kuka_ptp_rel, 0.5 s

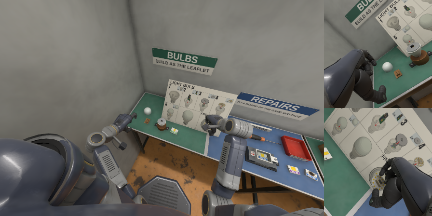R joints -22 11 26 112 6 -86 -17, 466 -178 134, 0 -1 -100, 97 23 0, 23, tips 16 21 107, 17 72 107, 6 44 66, -10 41 59, -21 40 54. L joints 70 -22 -22 121 52 -73 -70, 398 259 139, 46 -11 -88, -86 21 -47, 37, tips 15 -11 113, 15 -82 114, 6 -43 74, -10 -40 66, -21 -39 60. Torso joints 650. Base. Camera 106 17 704, 61 14 -78, 22 -98 0

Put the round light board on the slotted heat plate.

R: PTP_REL {A1 -14.36, A2 4.87, A3 -6.11, A4 -6.05, A5 -10.90, A6 2.74, A7 14.93}
R: GRIP(7.6)
L: PTP_REL {A1 0.00, A2 -0.06, A3 0.04, A4 -0.05, A5 0.04, A6 0.03, A7 -0.12}
L: GRIP(37.5)
